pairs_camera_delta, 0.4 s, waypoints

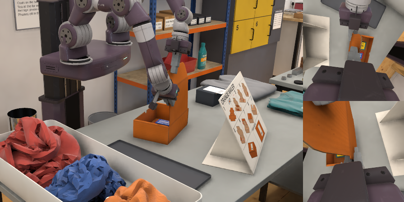R 78 4 1598, 25 45 86, 92 15 -35, 8. L 91 -123 1595, -17 98 3, -90 -17 39, 0. Base. Camera 731, 3 -94 -34

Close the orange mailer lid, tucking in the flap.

R: position x=+1 y=+0 z=-1 rotation rx=+0.1 ry=+0.2 rz=+0.3 grip=-8 | L: position x=-38 y=+40 z=+34 rotation rx=+0.4 ry=+0.0 rz=+0.4 | base forward=+0 left=+0 turn_left=+0.0
